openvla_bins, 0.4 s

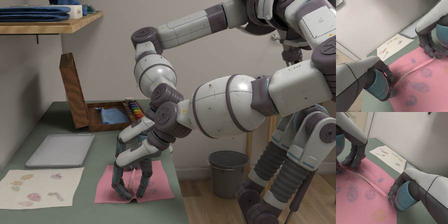R -116 178 1265, -1 96 28, -99 3 -12, 0, tips 22 52 150, 29 70 153, 6 68 152. L -99 229 1087, 0 96 29, 100 -1 2, 17, tips 21 -41 154, 30 -83 155, 6 -73 155. Base. Camera 553, 0 -96 -29

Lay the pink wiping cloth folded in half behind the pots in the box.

128 128 128 128 128 128 0 128 129 127 128 127 128 129 127 129 128 128 128 128 128 128 0 128 123 128 128 128 128 128 134 127 128 128 128
